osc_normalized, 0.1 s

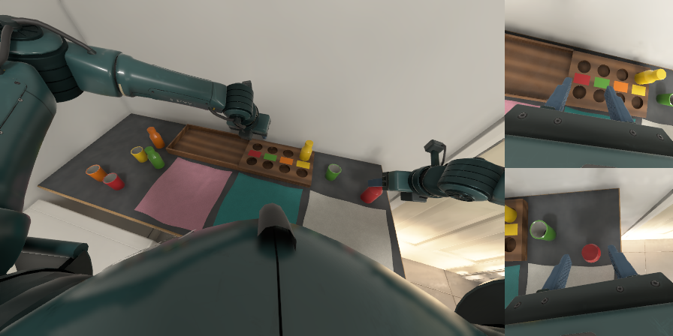R 416 -359 106, 51 -2 -86, -2 -100 2, 64. L 541 44 164, 54 -12 -83, -21 -98 1, 58. Base. Head 6 52. Camera 104 7 531, 62 6 -78, 10 -99 0

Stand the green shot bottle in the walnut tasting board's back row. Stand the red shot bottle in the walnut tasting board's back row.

[0.002, 0.001, -0.018, 0.000, 0.000, 0.000, -0.17, -0.008, 0.117, 0.018, 0.010, 0.006, 0.055, -0.06, 0.000, 0.000, 0.000, 0.000, 0.000]
